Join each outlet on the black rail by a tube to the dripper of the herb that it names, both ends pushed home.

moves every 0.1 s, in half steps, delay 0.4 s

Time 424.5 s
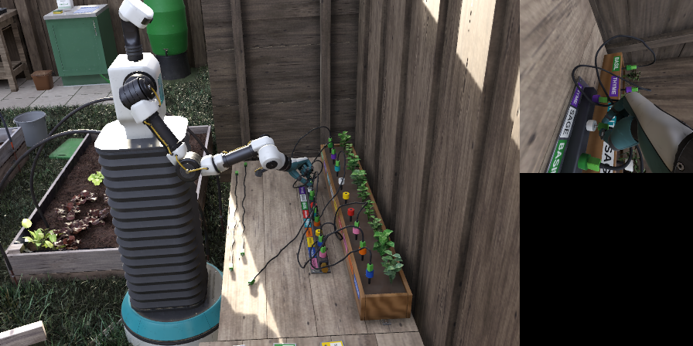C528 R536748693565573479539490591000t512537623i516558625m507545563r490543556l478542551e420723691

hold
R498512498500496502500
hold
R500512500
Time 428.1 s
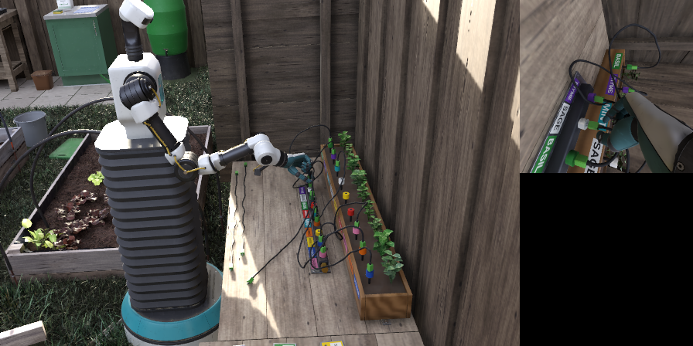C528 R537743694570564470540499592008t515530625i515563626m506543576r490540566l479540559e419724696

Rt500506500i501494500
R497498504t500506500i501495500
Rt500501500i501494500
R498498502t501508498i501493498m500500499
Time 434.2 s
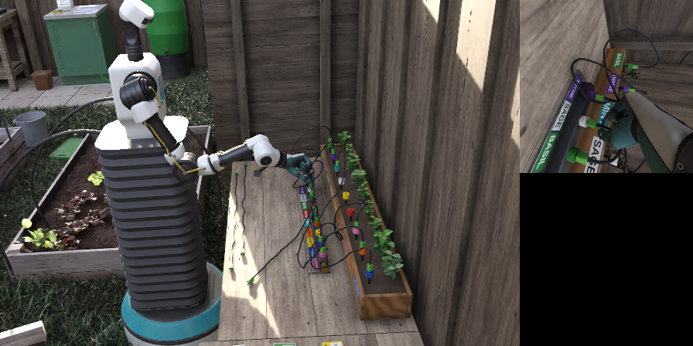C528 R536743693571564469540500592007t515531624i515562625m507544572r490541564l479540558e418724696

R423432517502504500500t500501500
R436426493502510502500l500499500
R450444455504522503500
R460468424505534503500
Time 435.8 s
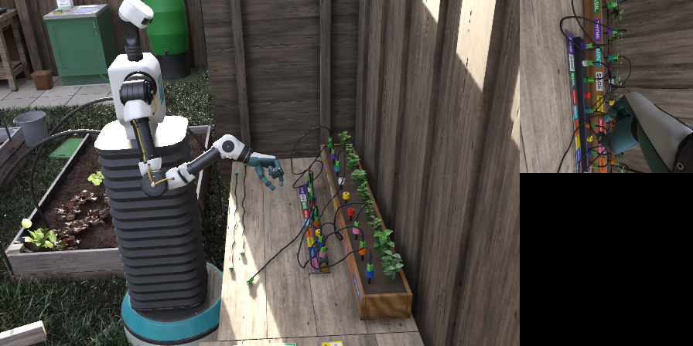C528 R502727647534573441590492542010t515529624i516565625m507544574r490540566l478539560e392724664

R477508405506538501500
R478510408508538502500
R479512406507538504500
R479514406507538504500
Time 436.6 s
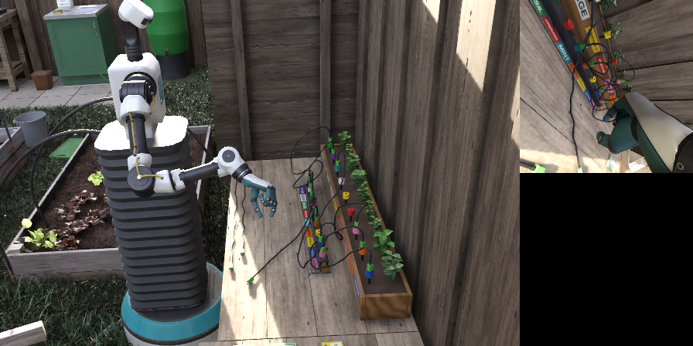C528 R492732610500580440600494493010t515529624i516565625m507544574r490540566l478539560e389707641

R477518403507538504500
R477524405505536503500
R476542417504530501500
R477558434502522500500
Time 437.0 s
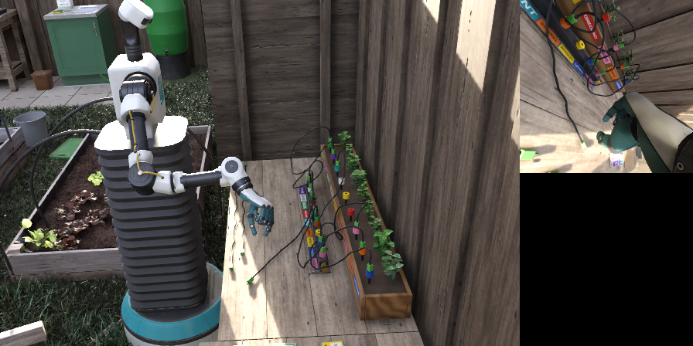C528 R487736590484583447594497466010t515529624i516565625m507544574r490540566l478539560e393703638

R481556461
R490544481
R495520497
hold
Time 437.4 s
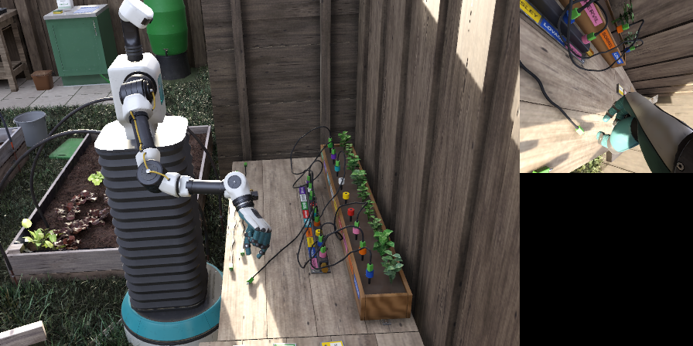C528 R482745572472585455584500446010t515529624i516565625m507544574r490540566l478539559e402703640

R499496504500500500500
hold
hold
R502514502500496500500
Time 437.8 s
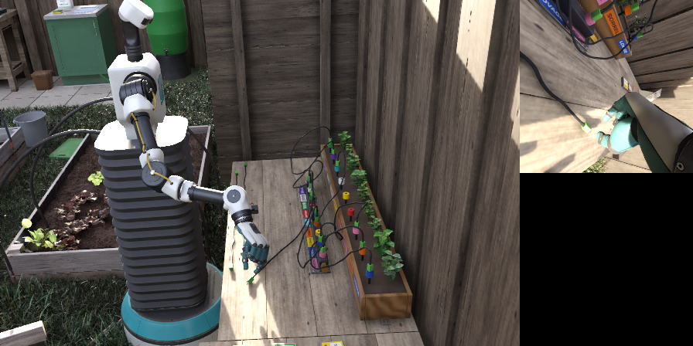C528 R481751570471585455584500446010t515529624i516565625m507544574r490540566l478539559e403704642

R504532503500492500500
R502542502500492500500
R500536502498494500500
R498528502
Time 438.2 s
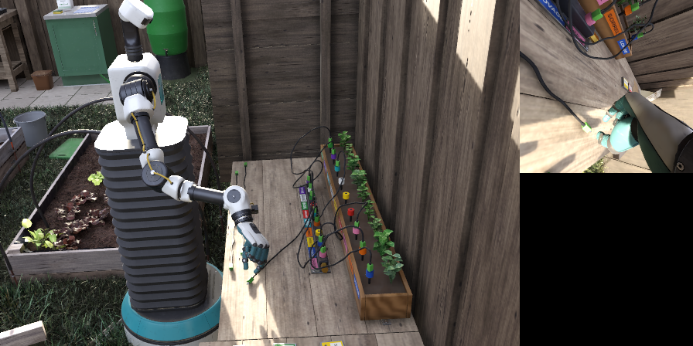C528 R481752570471585455584500446010t515529624i516565625m507544574r490540566l478539559e403705642

R498518502
R498508502
hold
hold
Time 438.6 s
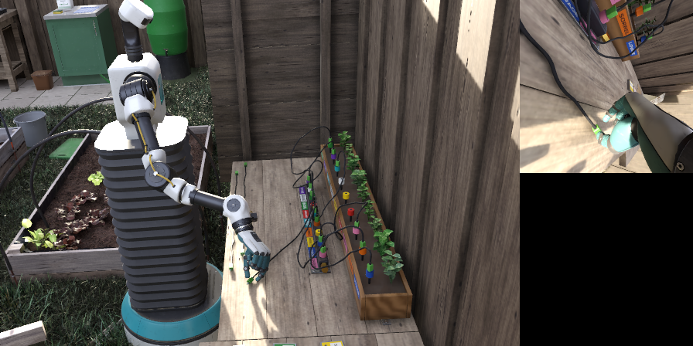C528 R481761569473585454587500450011t515529624i516565625m507544574r490540566l478539560e405707645

hold
R498496500t500504500i500496500
hold
Rt500504500i500496500
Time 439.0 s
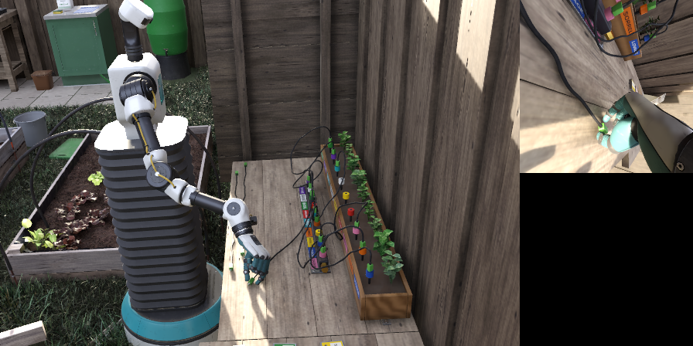C528 R481762569473585454587500450010t515529624i516565625m507544574r490540566l478539559e406707646

R498496502t500504500i500495500
hold
Rt501500500i500499500
Rt501510497i502490496m500500499r500500499l501501499
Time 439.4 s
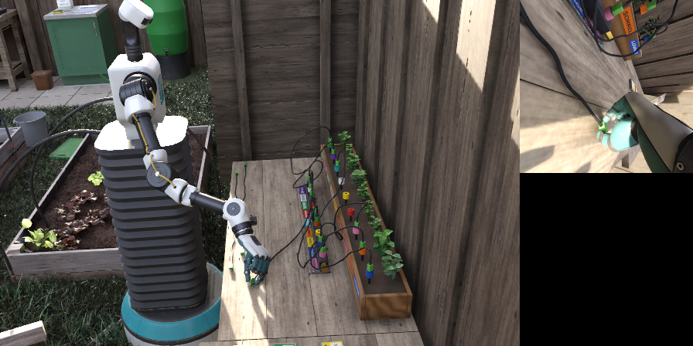C528 R481762569473585454587500450005t515532624i515562625m507544574r490540566l478539559e406707646

R498492502t502520492i504480491m500500497r500500497l501500497
R499474504t503527488i505475488l501500497
R500448508t502523490i503480491m500500497r500500497l501500497
R506422522502500498500t501514495i501487495m500500497r500500497l501500497
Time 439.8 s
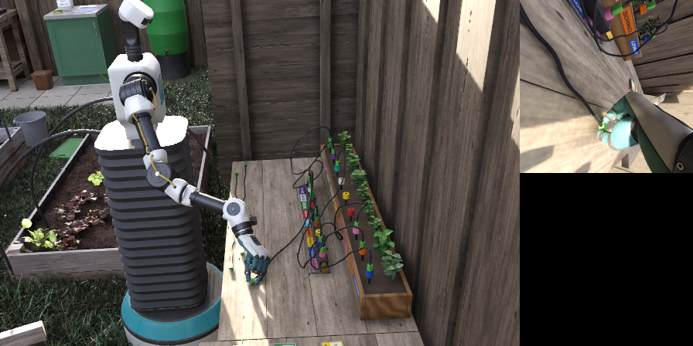C528 R481762569473585454587500450003t515534624i516559625m507544574r490540566l479539559e406707646

R510408539505502497500t501510497i502491497m500500497r500500497
R517414565510508490500t501512496i502489496m500500497r500500497l500500498
R519432586516512481500t501515495i502486495m500500497r500500497l500500498
R519452596521516476500t502518493i502484493m500500497l500501498
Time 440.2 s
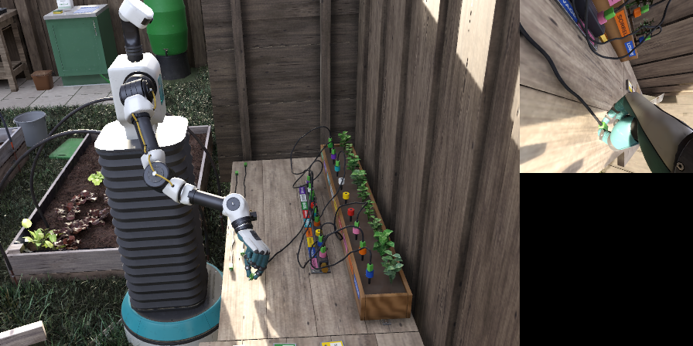C528 R482754570474585454586500450001t515535624i516558625m507544570r491540561l479539555e402705642

R516464599524518474500t502521492i503481492m500500497r499501498
R516470599524518472500t503523491i504479491m500500497l500501499
R516470599524518472500t503526489i505477489m500501498r499501499l500501499
R518472600524518472500r500502499l500501499
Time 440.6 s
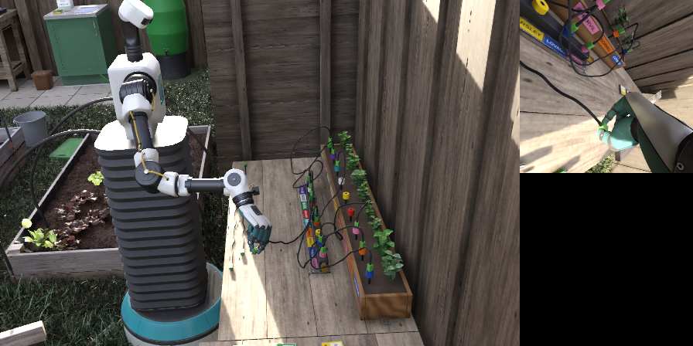C528 R486740586481591464582495444001t515535624i516558625m507544566r491540558l479539553e397702638

R518472602526518473500
R516472599524516472500m500500499
R516470601524516472500t503522491i504479491r500501499l500501500
R516472599524518472500t502518493i503483493
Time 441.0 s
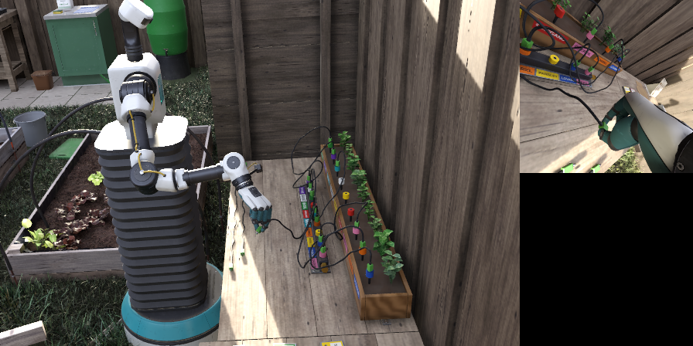C528 R489735606496598481573490433001t515536624i516558625m507545563r490541557l479541551e393704639

R518472600524518472500t502517494i503485494
R519474598524516474500t501510497i502491497
R517474593522514474500
R513478576519512479500
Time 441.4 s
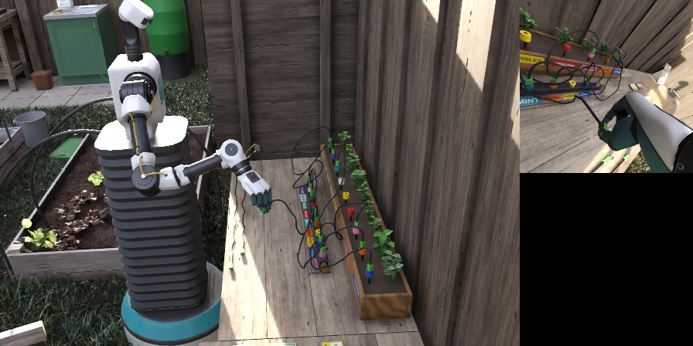C528 R493729627515599498562489422001t515536624i516558625m507545562r490543556l478542551e394710645

R507486555513510486500t501511496
R504490529507506493500
R501494513503502496500
hold
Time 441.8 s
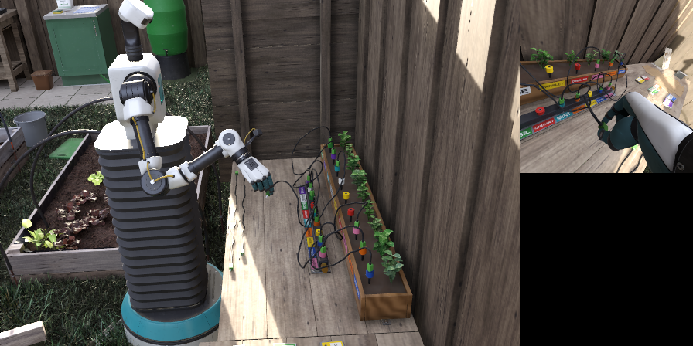C528 R497725646532594510552491415002t516535624i517558625m507545562r490543556l478542551e398720659

hold
R500498502
hold
R501500504
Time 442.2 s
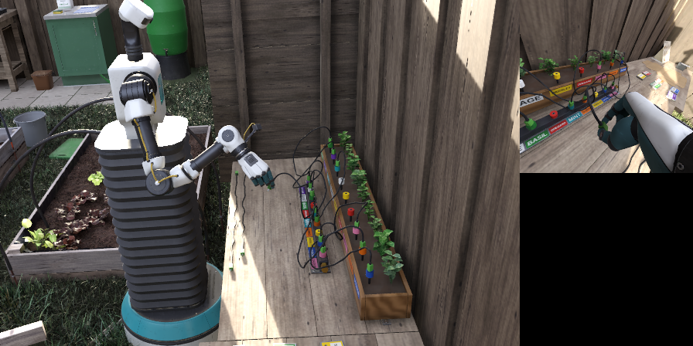C528 R498724649536593512549493413002t516535624i517558625m507545562r490543556l478542551e399722663

hold
hold
hold
hold
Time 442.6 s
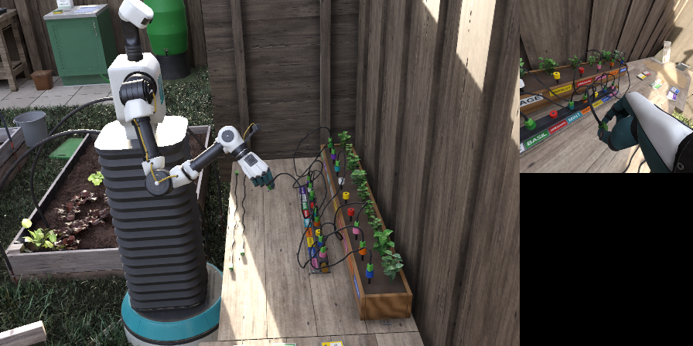C528 R498724649535593512549493413002t516535624i517558625m507545562r490543556l478542551e399722664

B499497503
B498490509
B497481516
B497474523
B496467528
B495462533
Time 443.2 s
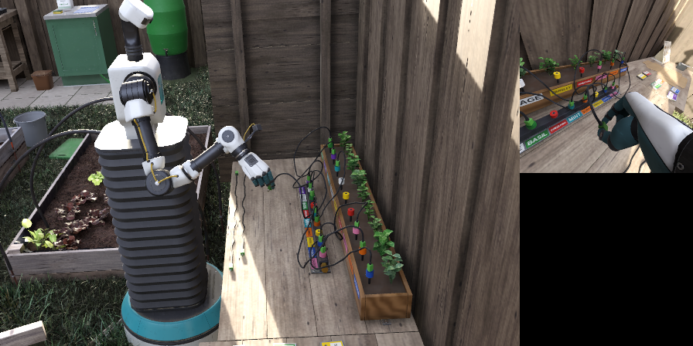C528 R498724650535593512550492414002t516535624i517558625m507545562r490543556l478542551e399722662

B494458537
B494456539
B494455540
B494455540
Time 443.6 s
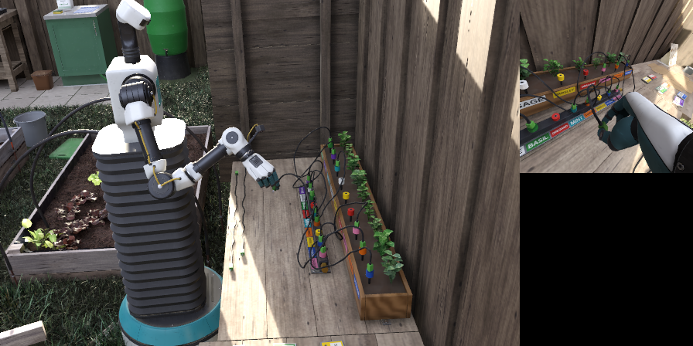C528 R504724647534593515556493417002t516535624i517558625m507545562r490543556l478542551e405722651

B495457538
B495461534
B495466530
B496472525
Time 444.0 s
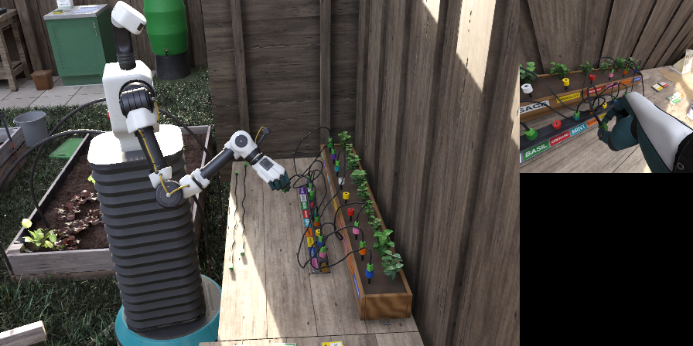C528 R513724643533593519565493424002t516535624i517558625m507545562r490543556l478542551e414722636

B497479519
B498487512
hold
hold
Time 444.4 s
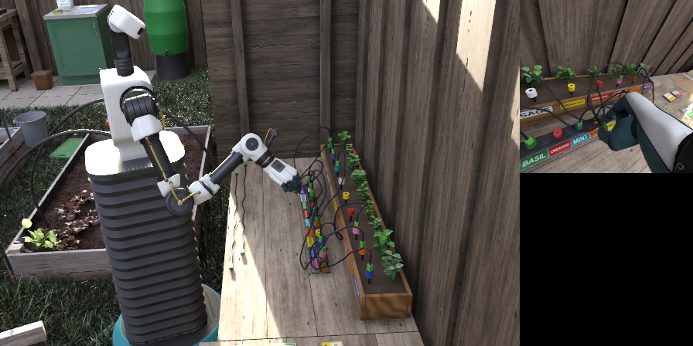C528 R521724641530593522572493431002t516535624i517558625m507545562r490543556l478542551e423723626

hold
R511494517505502497500 B500500500
R525490530509506494500
R538484553517510487500
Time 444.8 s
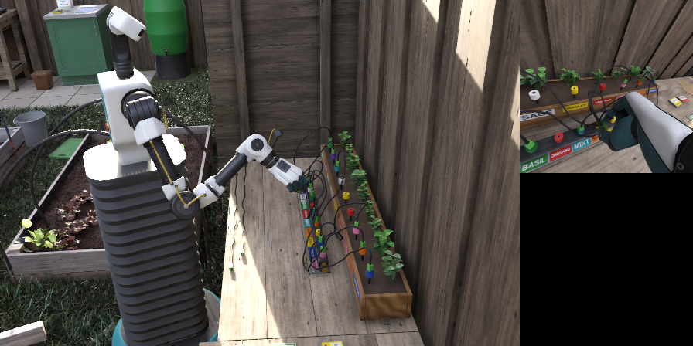C528 R524724640530593523574493433002t516535624i517558625m507545562r490543556l478542551e425723624

R549480571520512484500
R554478585524512483500
R556476587524514483500
R558478584524514483500
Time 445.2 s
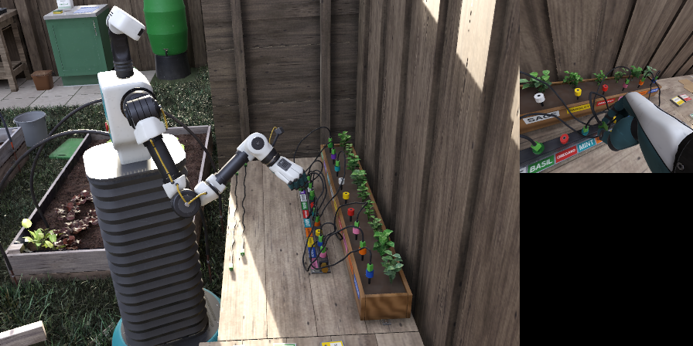C528 R527723645533591526572493431002t516535624i517558625m507545562r490543556l478542551e428724632

R563482578522512482500
R573492564520510484500
R582504550515508487500t501512496i501489496
R588518528t501515495i501486495
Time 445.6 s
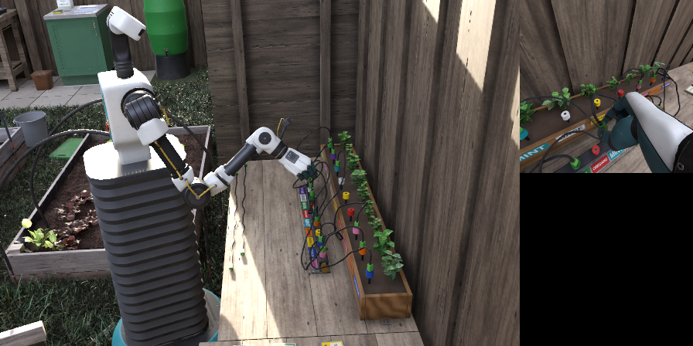C528 R540718664548579538564498423002t516535624i517558625m507545562r490543556l478542551e434724654

R583530511503502496500t501518494i502484494
R555538499t502521492i504481492
R525538497t502523491i504478491
R503524496t502525489i504474488
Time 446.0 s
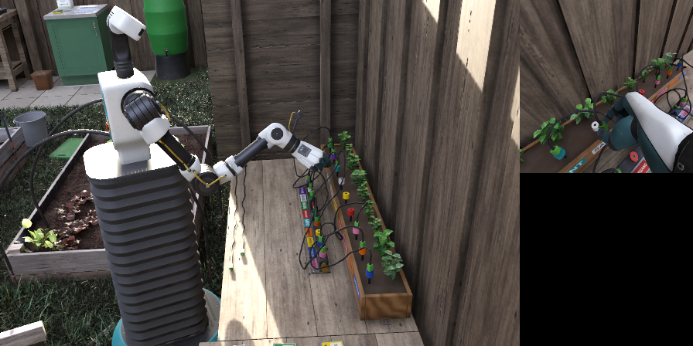C528 R555718674556571543559501420001t516535624i516558625m507545562r490543556l478542551e442718664

Rt501518493i500481492
R496498499t500511497i500488496
Ri502488496
Rt500512496
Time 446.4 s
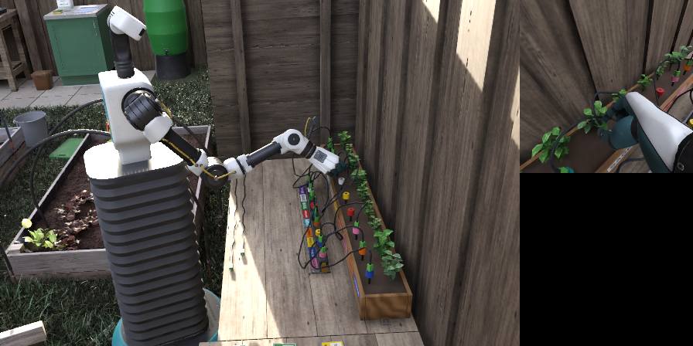C528 R565726675557570543559502419000t516536624i518558625m507545562r490543556l478542551e446716664

Ri502487496
hold
R496492499
hold
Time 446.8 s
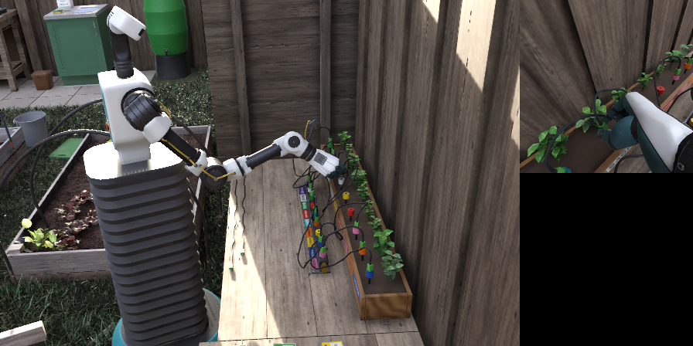C528 R565726675557570543559501419001t516535624i516558625m507545562r490543556l478542551e446716664

hold
hold
R498502502496500499500
R498508502495500497500
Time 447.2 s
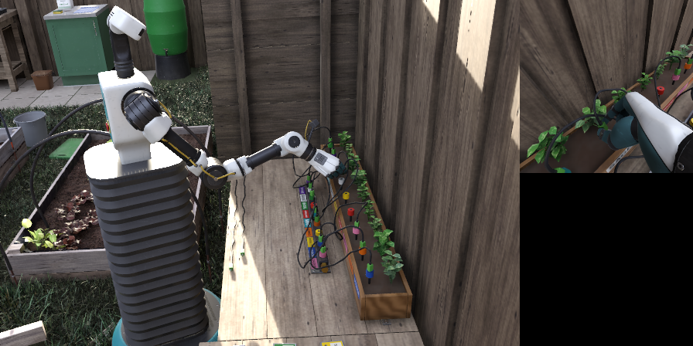C528 R565726675557570543559501419001t516535624i516558626m507545562r490543556l478542551e446716663

R496510501
R496510501498500498500
R496508501496500497500
R498510502493498494500
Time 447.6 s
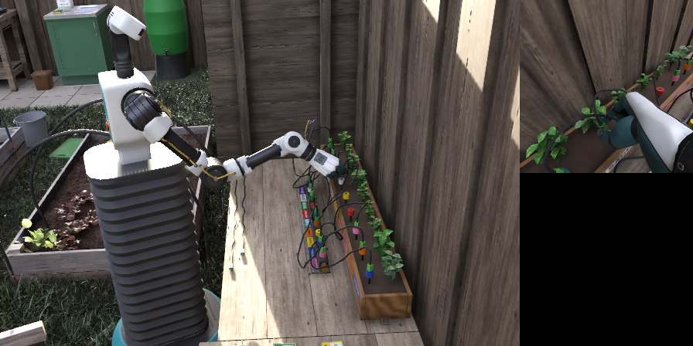C528 R565727675557571541559499419001t516535624i516558626m507545562r490543556l478542551e446716664

R496510501493494493500
R494514499496490491500t500516495i503484494
R492516498501498484500t500518493i503481492
R490520498504510478500t500521492i504479491
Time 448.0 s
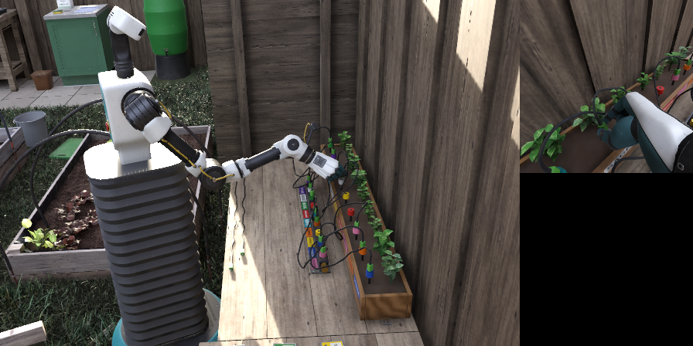C528 R565729674559570540559496420001t517535624i516558626m507545562r490543556l478542551e445717664

R488522500507514475500t500523490i505476489
R488522500507510477500t499526489i505474488
R490522500505498487500t499527488i506473487
R494522499501490494500i505473487
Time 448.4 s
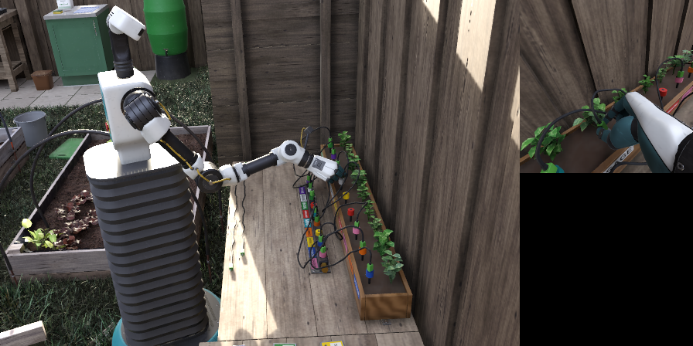C528 R565730674567563540559489420000t519536624i516558625m507545562r490543556l478542551e441720662

R498518500498490500500
hold
hold
hold
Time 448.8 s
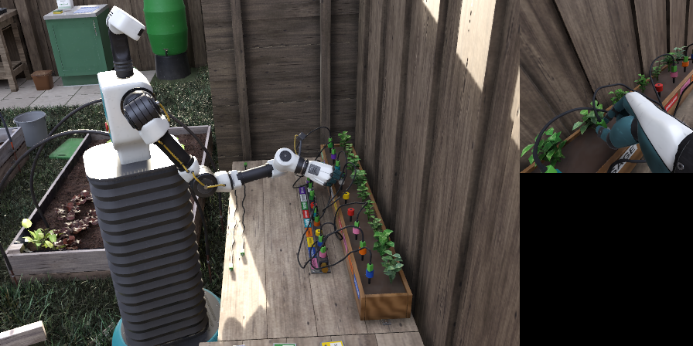C528 R564731674574553541556484419000t522538623i516559626m507545562r490543556l478542551e437722659

R497506504t495522491i504474488m500500501r500500501
R497498504t494510496i502486494m500499505r500499504l501498503
R497498504t492497500i499499499m499499509r500498508l501498506
R498498502502500502500t492492501i499504500m499499506r500499505l501498507
R500494500504500503500t492492501i499504500m500500502
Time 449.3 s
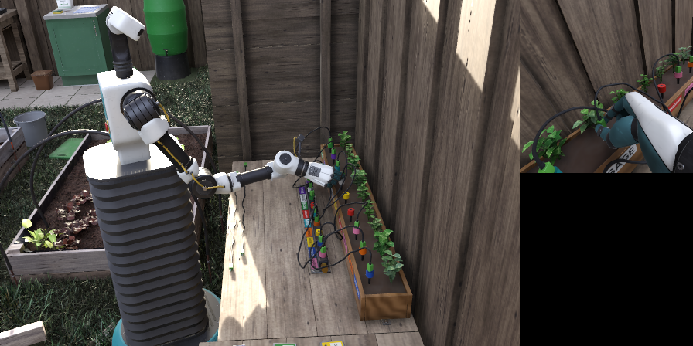C528 R564731673574553542558483420000t523539623i516559626m507545562r490543556l478542551e437723659

R500484500507500504500t495494501m500500502r500500502l500499502
R502472500513500507500t499498500l500500502
R504468499516500510500t501501500m500500502r500500502l500500501
R504470499514500509500m500500502r500500502
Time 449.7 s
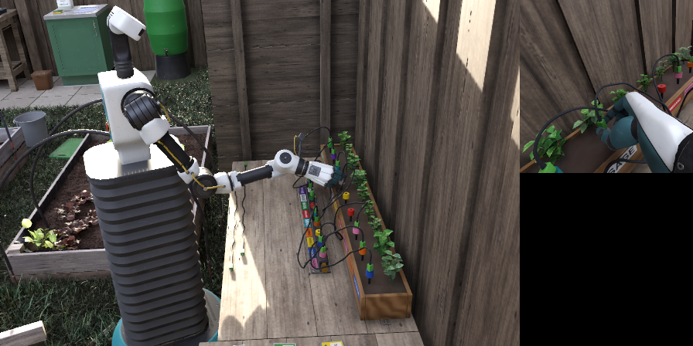C528 R564732674573554543558485420005t516533624i515562625m506544570r490541562l479540558e437722659

R502478500511500506500m500500502
R500484500507500504500i500499500m500500502r500499501
hold
hold
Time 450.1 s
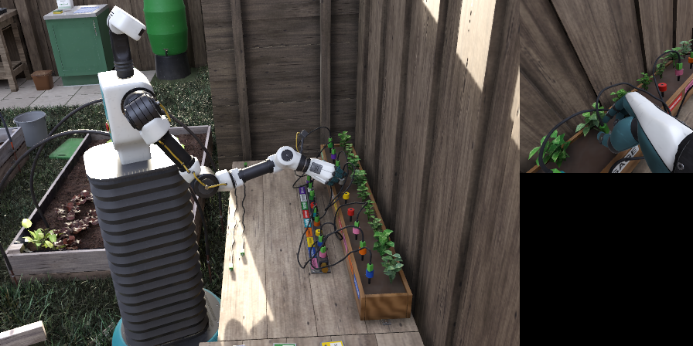C528 R565727673570553548559495419009t514530624i515564625m506544572r490541565l479539560e440721659

hold
R496500501t500504500i500496500
R496502501t501505500i501495500
Rt501505500i501495500
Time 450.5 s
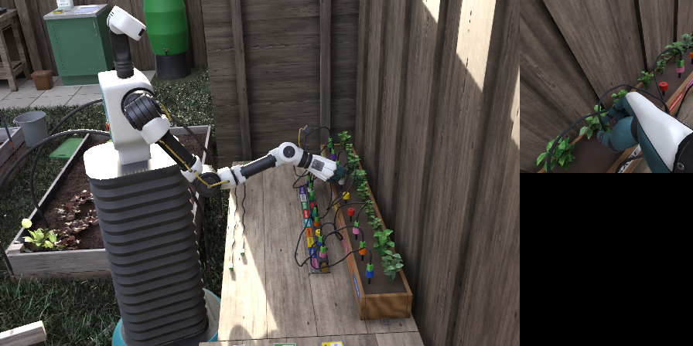C528 R565725673568553550559500419008t514531624i515563625m506544574r490540566l479539560e440720659

R498498502t500505500i500495500
Rt500505500i500495500
Rt500505500i501494500
R496498501t500504499i501495499
R493500503t500512496i502487496m500500498r500500498l500500498
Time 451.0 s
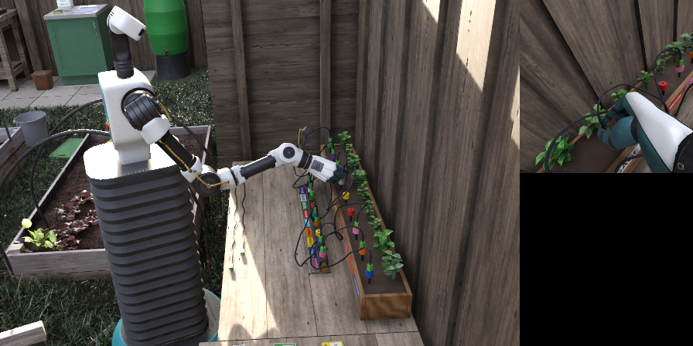C528 R565726673569553550559500419000t515536624i516558626m506544574r490540566l479539560e440721658

R491506504t501520493i503480492m500500497r500500497
R489512506t502525491i504478491m500500497l501500497
Rt501526490i502478490m500500497r500500497
R496508501t499526490m500500497r500500497l501501498
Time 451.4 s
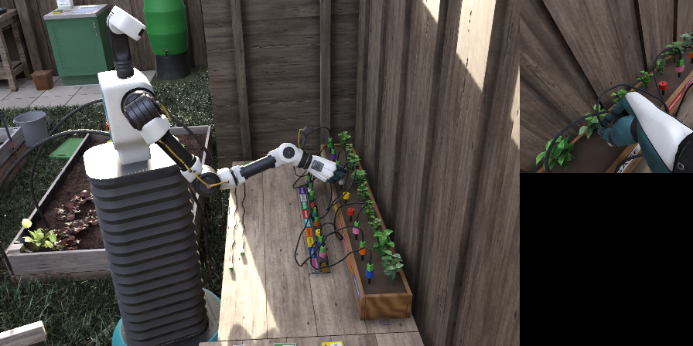C528 R565726673569553550559500419000t516536625i516554626m506544574r490540566l479539559e440721658

Rm500500497r500500497l500500498
Rm500500497r500500497l500500498
hold
R498512502m500500497r499501497l500501498
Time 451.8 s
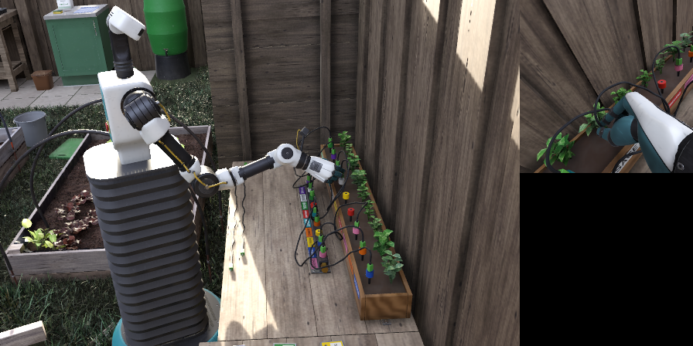C528 R564726674569552550559500419000t516537625i517553626m506544570r491540562l479539556e439721659

R496520499
R496532499m500500497l500501498
R496542497
R496548499m500501498r500501499l500501499
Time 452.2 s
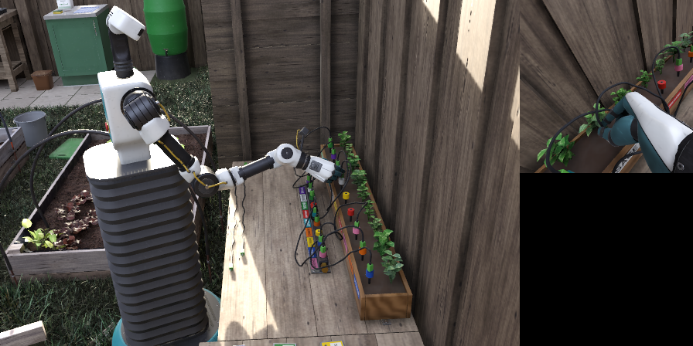C528 R564726674569552550559500419000t516538625i516554626m506544567r491540559l479540554e439721659

R496552501
R496554501
R498548502r500502499
R498548502
